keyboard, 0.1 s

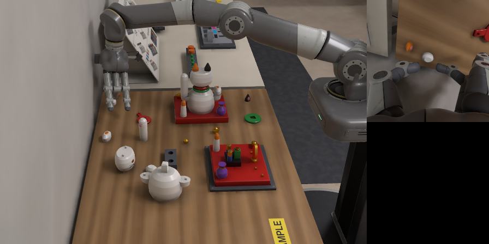R -258 861 1514, -13 99 -6, 33 -1 -94, 35, tips 0 -30 158, 30 117 164, 0 28 160, -30 124 158. Base. Camera 904, 0 54 84, 100 0 0

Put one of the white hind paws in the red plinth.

-
